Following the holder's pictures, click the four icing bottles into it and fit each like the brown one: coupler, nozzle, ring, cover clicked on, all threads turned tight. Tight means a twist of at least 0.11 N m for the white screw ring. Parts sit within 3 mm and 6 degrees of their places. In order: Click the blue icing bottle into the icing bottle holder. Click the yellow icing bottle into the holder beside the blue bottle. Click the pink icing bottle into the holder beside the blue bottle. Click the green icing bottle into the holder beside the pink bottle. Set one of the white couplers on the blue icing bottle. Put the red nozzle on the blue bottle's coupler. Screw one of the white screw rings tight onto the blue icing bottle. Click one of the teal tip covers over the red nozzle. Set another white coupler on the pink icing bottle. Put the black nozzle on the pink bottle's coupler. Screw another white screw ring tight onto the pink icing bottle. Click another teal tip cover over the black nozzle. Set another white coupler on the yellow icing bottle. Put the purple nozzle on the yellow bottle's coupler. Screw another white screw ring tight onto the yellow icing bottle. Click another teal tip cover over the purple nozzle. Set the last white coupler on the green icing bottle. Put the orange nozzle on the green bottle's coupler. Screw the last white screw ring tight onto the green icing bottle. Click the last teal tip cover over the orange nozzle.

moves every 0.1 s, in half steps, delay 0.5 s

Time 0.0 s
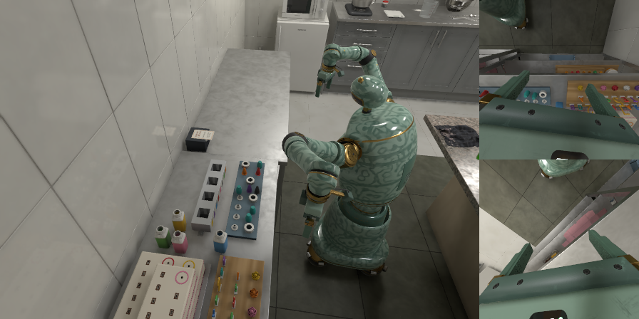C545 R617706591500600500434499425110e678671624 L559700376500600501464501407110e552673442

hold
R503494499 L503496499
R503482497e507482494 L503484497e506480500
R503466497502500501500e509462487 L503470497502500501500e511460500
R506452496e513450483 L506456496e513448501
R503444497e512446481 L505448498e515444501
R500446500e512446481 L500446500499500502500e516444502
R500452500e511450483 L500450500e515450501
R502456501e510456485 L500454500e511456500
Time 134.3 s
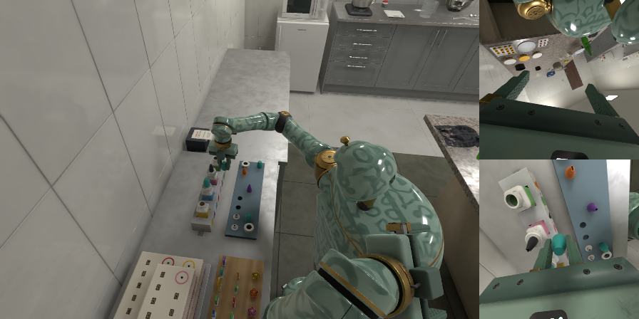C545 R482718461500600498598500478026e545683490 L574609293580548535496446584110e523653286

R499506501
hold
hold
hold
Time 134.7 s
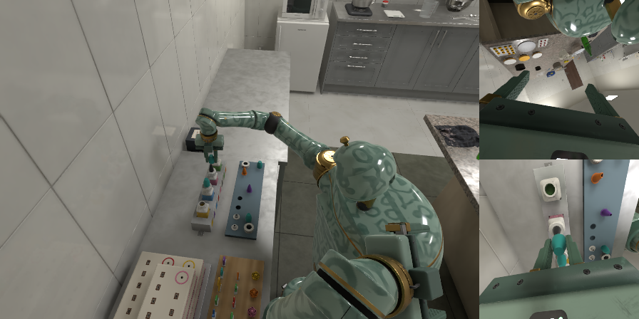C545 R471716463500600499600500497026e536681485 L574609293580548535496446584110e523653286

hold
R501510499
R501524499
R501536499
R500542500
R500534500
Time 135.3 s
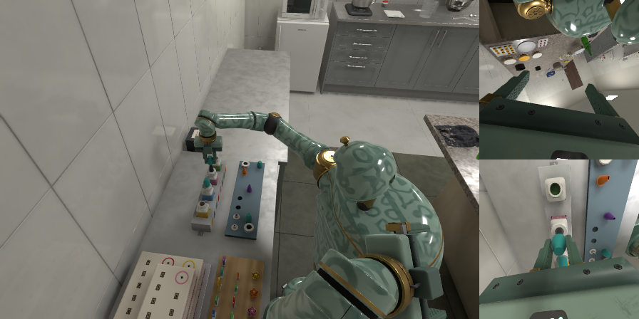C545 R470717464500600499600500498026e536681485 L574609293580548535496446584110e523653286

R501524499
R503526500
R501532501
R500528500
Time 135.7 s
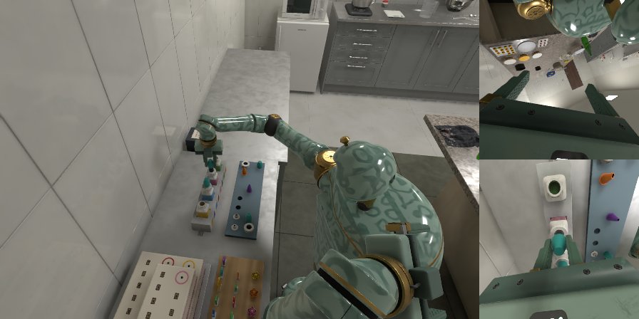C545 R470724463500600499600500498026e537685486 L574609293580548535496446584110e523653286

hold
hold
hold
R501518501
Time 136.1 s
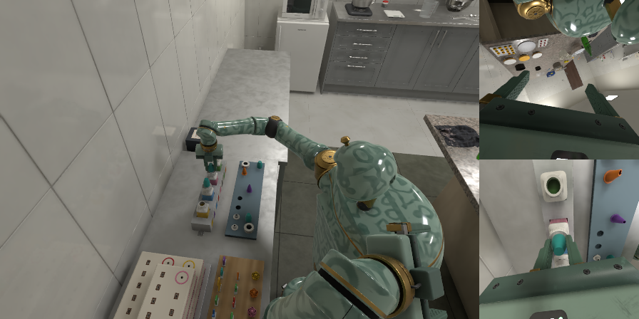C545 R470727463498600499600502498026e538686486 L575609293580548535496446584110e523653286

R500508500
R500500500
R500494500
R500492500
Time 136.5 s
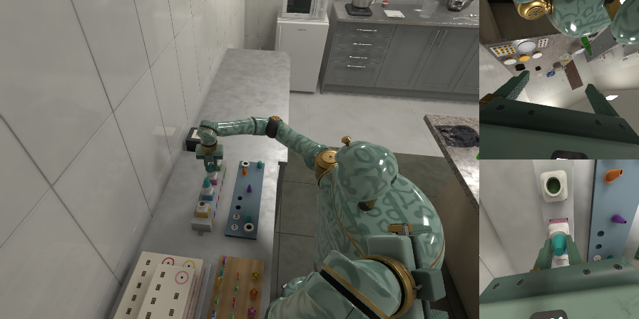C545 R470728463499600499600501498026e538687486 L575609293580548535496446584110e523653286

hold
hold
hold
hold
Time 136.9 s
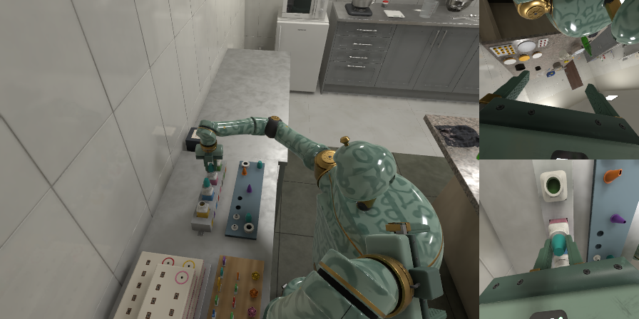C545 R470728463500600499600500498026e538686486 L574609293580548535496446584110e523653286

R500492500501500501515
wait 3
R501490499
R501470499
R501444499
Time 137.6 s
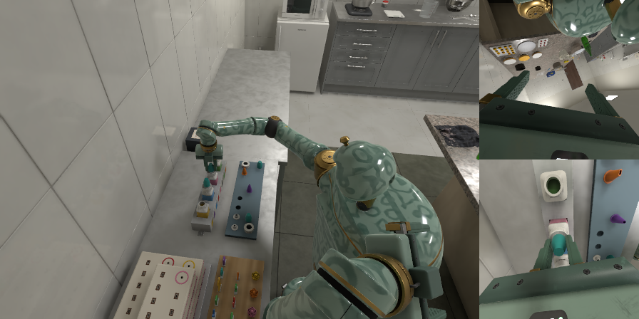C545 R470727463499600500600501498040e538686486 L574609293580548535496446584110e523653286

R504418496499498499500
R514430475500490500488
R529476441500480500500
R539516417500472500500
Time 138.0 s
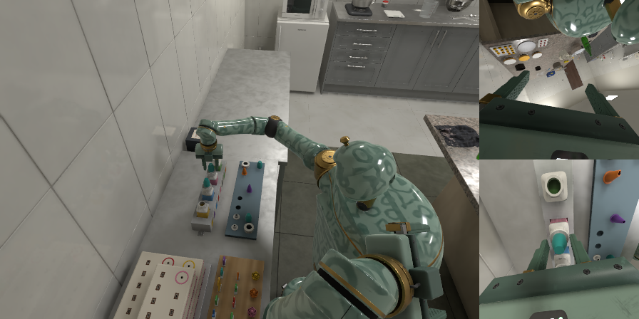C545 R470725463499600500600501498041e537685486 L574609293580548535496446584110e523653286

R542532411500470500500
R543538413500470500500
R543542413499468499500
R542546414499468499500
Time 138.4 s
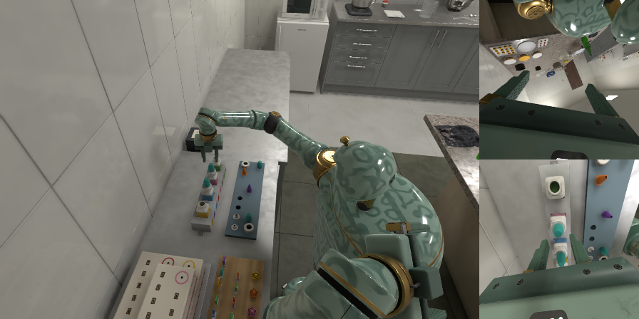C545 R472712461499600499600501501029e536680485 L574609293580548535496446584110e523653286

R540550415499470499500
R539552417497470500500
R539552417497468500500
R537556421500468500500
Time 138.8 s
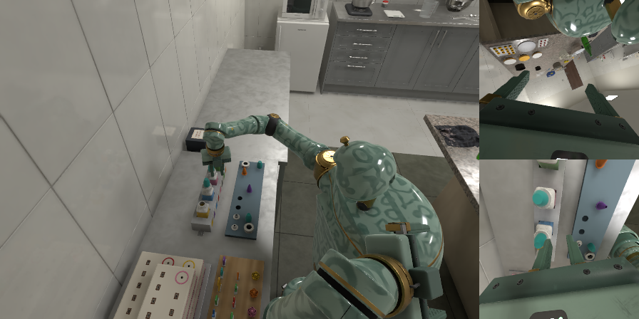C545 R481719441499600500597501525029e535684484 L574609293580548535496446584110e523653286

R536560428500470500500
R529554444499472499500
R517542463499476499500
R511526480500482500500
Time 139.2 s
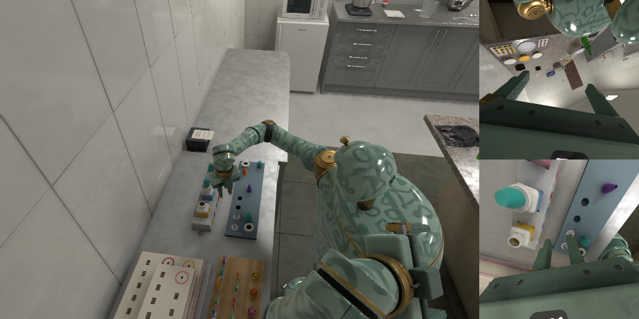C545 R488728425499600500590501544029e531689481 L574609293580548535496446584110e523653286

R504510493
R501502499499498501500
hold
hold
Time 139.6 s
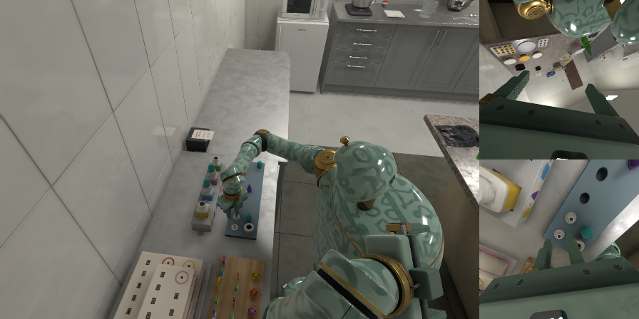C545 R496741409500600500576500565029e525697473 L574609293580548535496446584110e523653286

R500522500
R501544501
R501550501
R501542501
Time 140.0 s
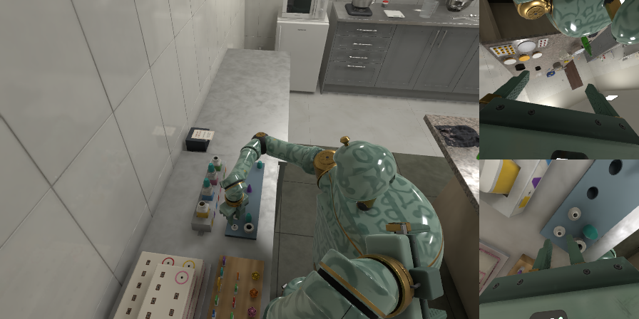C545 R497744407499600500572501570029e525698473 L574609293580548535496446584110e523653286

R501528499500500500500
R501514499
hold
hold
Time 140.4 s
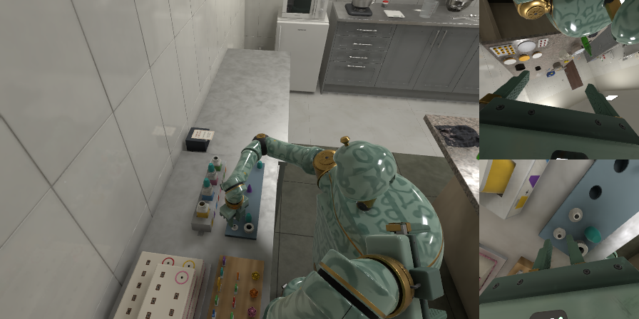C545 R497749407499600499572501569029e526701473 L574609293580548535496446584110e523653286

R501498501500500500480
hold
hold
hold
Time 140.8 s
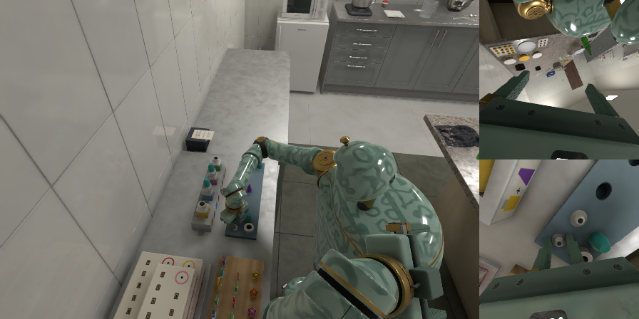C545 R497756407499600500572501570029e527704473 L574609293580548535496446584110e523653286

R500496500
R500478500
R497456500500498500500
R487432504500486500500
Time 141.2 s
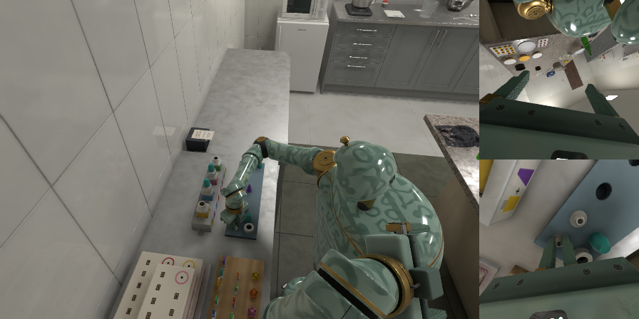C545 R497756407500600500572501570014e527704473 L574609293580548535496446584110e523653286

R473416510500474500500
R455414517500466500500
R438422522500462500500
R425432526500462500500
R419442529501462501500
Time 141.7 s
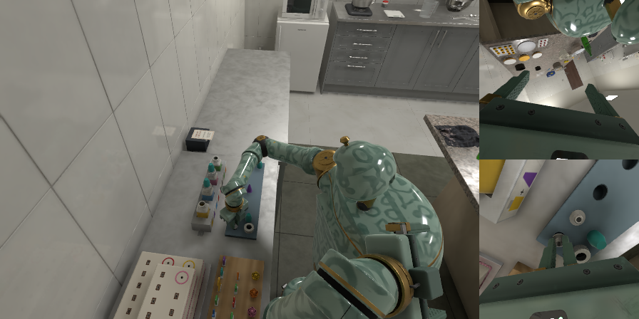C545 R496751407499600499572501570014e526702473 L574609293580548535496446584110e523653286

R415456530501462501500
R418470530501464501500
R436492524500468503500
R460510514500472503500
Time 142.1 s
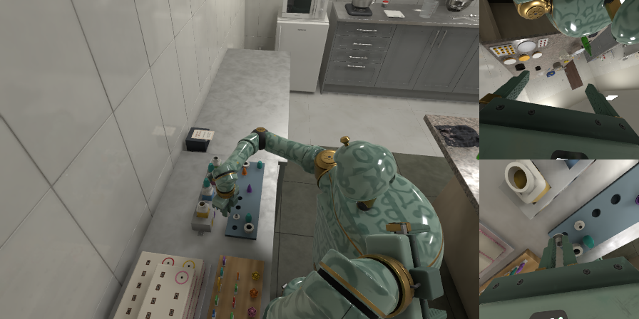C545 R485732411500600499550501587014e522687472 L574609293580548535496446584110e523653286

R483512506501484501500
R496504501501494501500
hold
hold
